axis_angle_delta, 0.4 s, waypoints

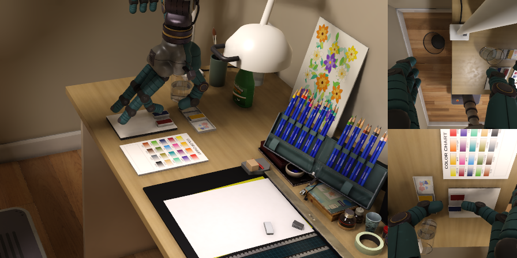R 697 -86 57, -2 1 -100, -100 0 2, 48, tips 0 -40 208, 37 164 206, 0 37 211, -37 159 211. L 782 247 205, 0 0 -100, 0 -100 0, 202, tips 0 120 232, 37 -117 234, 0 -117 234, -37 -117 234. Camera -17 -1586 1030, 40 75 -53, 90 -43 7

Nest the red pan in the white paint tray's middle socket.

right position: -2.1 -0.1 -1.6; rotation: -0.12 0.83 0.55 0.9; thumb: 0.0 0.0 0.0; index: 0.0 0.0 0.0; middle: 0.0 -0.1 0.0; ring: 0.0 0.6 -0.6
left position: 0.0 0.0 0.0; rotation: 0.17 -0.97 0.19 0.2
